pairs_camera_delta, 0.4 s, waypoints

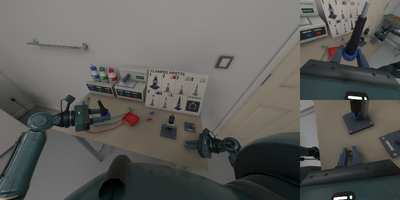R 217 257 580, -69 26 68, 42 -62 66, 15. L -206 69 475, 79 -3 61, 51 59 -63, 40. Base. Camera 598, 0 -74 -68

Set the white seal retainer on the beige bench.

R: rotation rx=-0.2 ry=-0.3 rz=+0.5 grip=+13 | L: position x=+1 y=+0 z=-1 rotation rx=+0.0 ry=+0.1 rz=+0.3 grip=-39 | base forward=+0 left=+0 turn_left=+0.0
